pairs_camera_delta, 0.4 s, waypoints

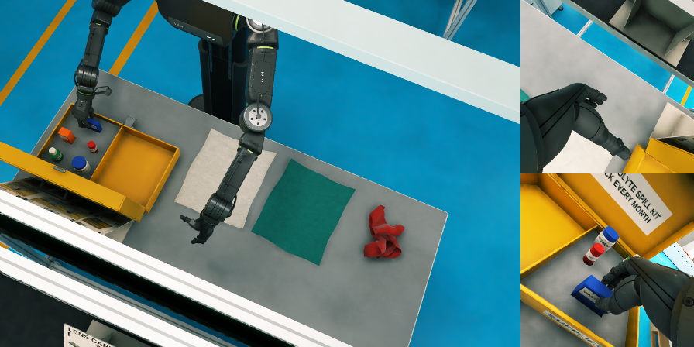R -658 -199 1981, -6 37 93, -39 84 -37, 15, tips 13 23 105, 20 50 106, 5 51 105, -9 36 47, -18 35 43. L -235 184 1689, -76 -3 64, -33 -84 -44, 81, tips 13 10 103, 18 -89 104, 3 -90 105, -11 -90 102, -24 -88 86. Base. Camera 1894, 6 -37 -93

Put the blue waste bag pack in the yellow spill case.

R: position x=+0 y=+1 z=+2 rotation rx=+0.1 ry=+0.0 rz=-0.1 grip=+4 thumb thumb_x=+0 thumb_y=-3 thumb_z=+0 index index_x=+0 index_y=+3 index_z=+0 middle middle_x=+0 middle_y=+3 middle_z=+0 ring ring_x=+0 ring_y=-1 ring_z=+0 little little_x=+0 little_y=+0 little_z=+0 | L: position x=+0 y=+0 z=+0 rotation rx=-0.2 ry=+0.4 rz=+0.1 | base forward=+0 left=+0 turn_left=+0.0
